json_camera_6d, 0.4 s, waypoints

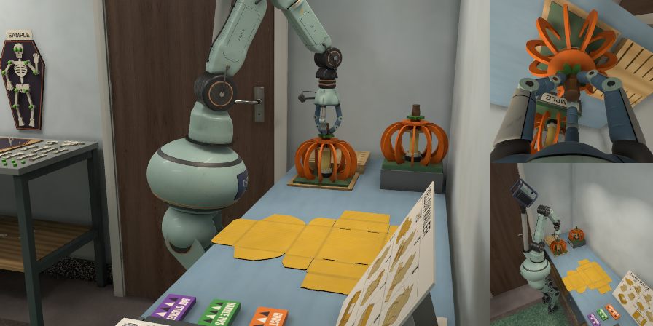R 288 -117 1920, 1 97 23, 42 -22 88, 20, tips 0 -17 146, 17 8 146, -14 11 145. Base. Camera 1307, -1 -97 -24
{"arm": {"position": [0.288, -0.117, 1.920], "rotation": [-0.907, -0.088, 0.412, 0.421, -0.215, 0.881], "gripper": 0.020, "thumb": [0.000, -0.017, 0.146], "index": [0.017, 0.008, 0.146], "middle": [-0.014, 0.011, 0.145]}, "base": [0.000, 0.000, 0.000]}

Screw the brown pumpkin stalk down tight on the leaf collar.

{"arm": {"position": [0.288, -0.118, 1.921], "rotation": [-0.273, -0.222, 0.936, 0.962, -0.072, 0.263], "gripper": 0.024, "thumb": [0.000, 0.013, 0.125], "index": [-0.023, -0.011, 0.113], "middle": [0.018, -0.013, 0.116]}, "base": [0.000, 0.000, 0.000]}
